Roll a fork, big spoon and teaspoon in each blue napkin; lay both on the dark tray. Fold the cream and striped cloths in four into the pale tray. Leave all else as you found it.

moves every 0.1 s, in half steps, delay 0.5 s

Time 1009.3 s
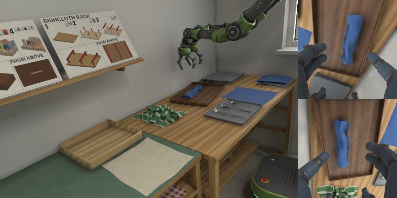C521 R572601688514599492586484451066t500458645i512541647m488541647e662534656 L555601663514599492414516549075t500547646i512455647m488454647e620540593

B449505469
B461504476
B478502485
hold
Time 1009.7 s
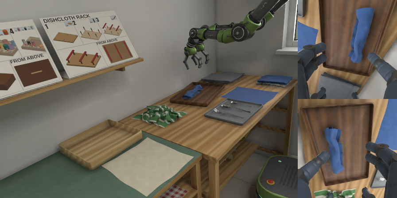C521 R588601688514599491583484446066t500458645i512541647m488541647e678536649 L569601663514599491417516553075t500547646i512455647m488454647e632541589

hold
hold
hold
hold
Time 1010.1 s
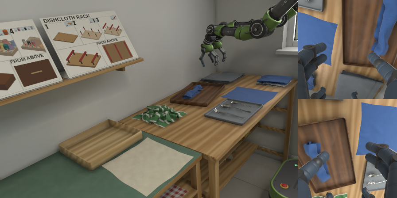C521 R617599682512599491578485439066t500458645i512541647m488541647e699534638 L595599659512599491422515561075t500547646i512455647m488454647e648539582

hold
hold
hold
hold
